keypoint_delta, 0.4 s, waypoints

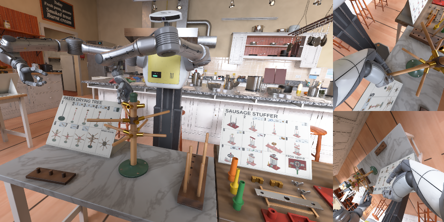R -633 92 823, 100 3 1, -3 95 -32, 13, tips 15 30 134, 17 71 136, 7 47 80, -11 43 71. L -228 195 806, -16 82 -55, -69 -49 -53, 0, tips 17 -40 134, 18 -62 135, 7 -49 68, -11 -46 60. Base. Camera 471, 2 27 96, 100 -6 0

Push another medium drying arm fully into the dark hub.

R500501498500494505500503502t500500500i500499500m500500500r500500500 L501500497499498496505502500t502484495i502516494m500500500r500501501 B500500501
